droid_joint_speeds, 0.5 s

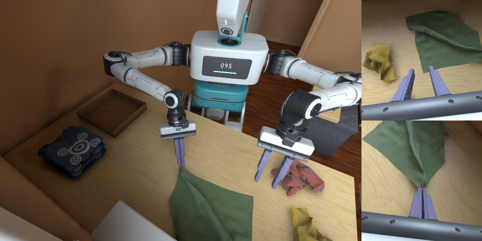R joints 103 44 -103 114 -103 66 -128, 512 -132 51, 40 16 -90, 38 -93 1, 2. L joints 102 34 -87 86 -92 85 -142, 587 152 147, 33 -9 -94, -25 -97 0, 41. Torso joints 208. Base. Camera 906 -59 690, -69 -13 -71, -18 98 0

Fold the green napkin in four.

[0.00, 0.01, 0.00, 0.00, 0.01, 0.00, -0.01, 0.97, 0.00, 0.00, 0.00, 0.00, 0.00, 0.00, 0.00, 0.68, 0.000, 0.000, 0.000, 0.000]
